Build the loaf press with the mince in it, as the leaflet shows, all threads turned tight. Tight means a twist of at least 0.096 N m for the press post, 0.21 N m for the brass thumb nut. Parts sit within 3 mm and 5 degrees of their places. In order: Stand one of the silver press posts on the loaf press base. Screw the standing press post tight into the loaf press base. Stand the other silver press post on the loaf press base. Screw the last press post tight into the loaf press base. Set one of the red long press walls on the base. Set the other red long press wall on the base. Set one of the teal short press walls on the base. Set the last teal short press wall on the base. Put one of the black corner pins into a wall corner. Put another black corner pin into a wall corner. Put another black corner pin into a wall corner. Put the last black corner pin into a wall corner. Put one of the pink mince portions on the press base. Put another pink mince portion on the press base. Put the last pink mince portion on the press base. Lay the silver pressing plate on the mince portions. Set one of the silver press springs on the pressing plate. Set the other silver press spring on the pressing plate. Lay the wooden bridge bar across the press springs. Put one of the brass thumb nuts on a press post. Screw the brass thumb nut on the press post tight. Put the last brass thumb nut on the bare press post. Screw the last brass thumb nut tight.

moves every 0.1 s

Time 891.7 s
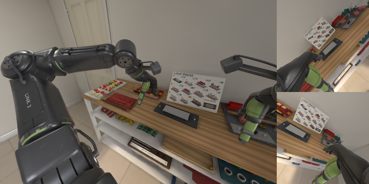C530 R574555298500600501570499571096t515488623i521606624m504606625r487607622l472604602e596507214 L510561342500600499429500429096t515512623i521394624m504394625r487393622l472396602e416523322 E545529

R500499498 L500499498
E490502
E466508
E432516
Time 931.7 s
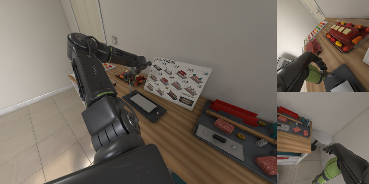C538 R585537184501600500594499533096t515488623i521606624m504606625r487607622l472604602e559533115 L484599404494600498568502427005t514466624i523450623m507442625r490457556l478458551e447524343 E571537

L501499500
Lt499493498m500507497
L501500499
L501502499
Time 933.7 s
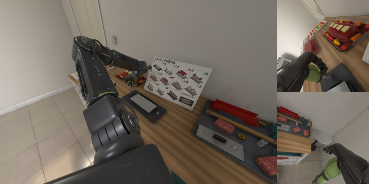C538 R585537184501600500594499533096t515488623i521606624m504606625r487607622l472604602e559533114 L485605404493600499568504427000t515458622i523450625m506448624r490457556l478458551e449526345 E571537

hold
hold
L501499498t501497498i500502499m499500499r500500501l500500501
Lt501509501i501490502m500490501r500503503l501501503
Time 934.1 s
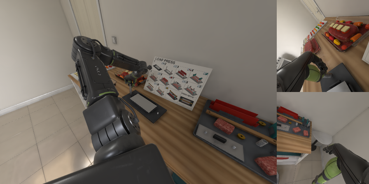C538 R585537184501600500594499533096t515488623i521606624m504606625r487607622l472604602e559533114 L485605404493600499568504427000t515458622i524449625m506448624r490457556l478458551e449526345 E571537

Lt500521502i501479501m500481501r500504506l501502507
Lt500523502m500479501r500502506l500502505
Li499485499r500501506l500501503
L500502500i499492499m500493500r500500506l500500502
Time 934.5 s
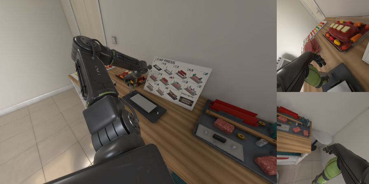C538 R585537184501600500594499533096t515488623i521606624m504606625r487607622l472604602e559533115 L485604404493600500568505427036t515479624i524429626m506427625r490460560l478461557e448526346 E571537

hold
Lr500500506l501500502
Lr500500507
L501504500r500499507
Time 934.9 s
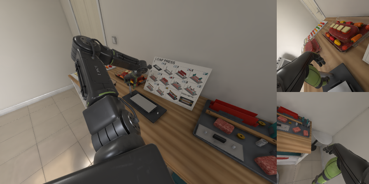C538 R585537184501600500594499533096t515488623i521606624m504606625r487607622l472604602e559533115 L485604404493600500568505427042t515481624i523425625m506425625r490460564l479461559e448526346 E571537

L500504499r499499508l500500501
L499504498500500498500r499499508
L498504496500500497500
L497503495500500497500
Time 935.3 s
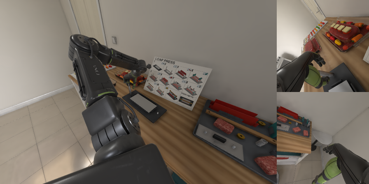C538 R585537184501600500594499533096t515488623i521606624m504606625r487607622l472604602e559533115 L484603403495600500569503427042t515481624i523425625m506425625r490460568l478461560e447525344 E571537

L497502494500500496500
L496501494500500496500
L497500495
L498497497501500498500r500500498
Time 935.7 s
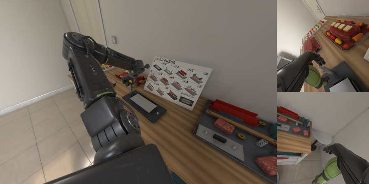C538 R585537184501600500594499533096t515488623i521606624m504606625r487607622l472604602e559533114 L482603401499600500569501427042t515481624i523425625m506425625r489459572l478461560e445523341 E571537

L500497498
Lr501500497
L500499499
Lr500500498
Lt500499500m500501500r500501497
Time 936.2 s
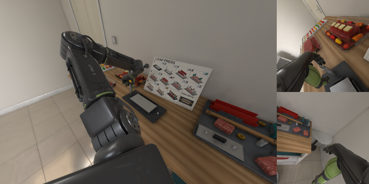C538 R585537184501600500594499533096t515488623i521606624m504606625r487607622l472604602e559533115 L482603400500600500569500427042t515481624i523425625m506425625r490459568l478461560e444522340 E571537

L501499501t500497500
L501499502t500491499i500503500m500504499r500500497l501500498
L502500503t500495500i500504500m500505500r500500499l501500500
L502500503t500496500
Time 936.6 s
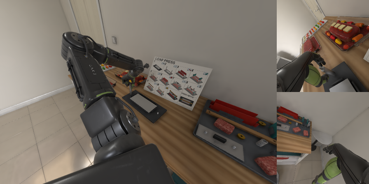C538 R585537184501600500594499533096t515488623i521606624m504606625r487607622l472604602e559533115 L482603402500600500569500427031t515475624i523428625m506429625r490460565l479461559e444523341 E571537

Lt500498500i500504500m500504500r500500501
Lt500497500i500504500m500505500
Lt500497500
Lt500497500i500504500m500504500
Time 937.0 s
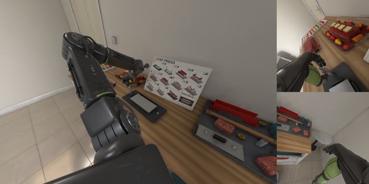C538 R585537184501600500594499533096t515488623i521606624m504606625r487607622l472604602e559533115 L483603402500600500569500427025t515473624i523432625m506434625r490460566l479461560e444523341 E571537

Lt500497500i500504500m500505500
L501499500t500497500i500504500
Lt500497500i500504500m500505500
Lt500497500i500504500m500505500
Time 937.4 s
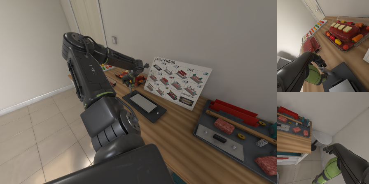C538 R585537184501600500594499533096t515488623i521606624m504606625r487607622l472604602e559533115 L483603402500600500569500427016t515470624i523437625m506440625r490460566l479461560e444523341 E571537

Lt500502500i500504500m500505500
Lt500502500i500504500m500505500
Li500504500m500505500
L501499499499509500500i500504500m500499500
